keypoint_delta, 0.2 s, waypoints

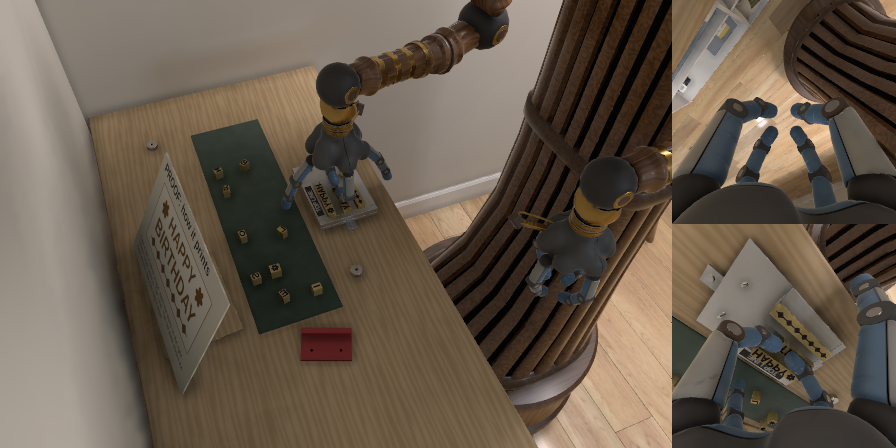R 7 992 896, 0 100 0, 36 0 -93, 13, tips 0 -17 164, 119 0 176, -1 16 163, -118 0 176. L 421 970 636, 0 100 0, -42 0 91, 34, tips 0 27 179, 27 0 179, 0 -27 178, -27 0 179. Base. Camera 1844, 0 78 63, 100 0 0

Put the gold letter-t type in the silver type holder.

R500500500498501506502501494t500499499i523500486m501505501r483500490 L500500500498500504502500496t500500500i500500500m500499500r500500499 B500500500
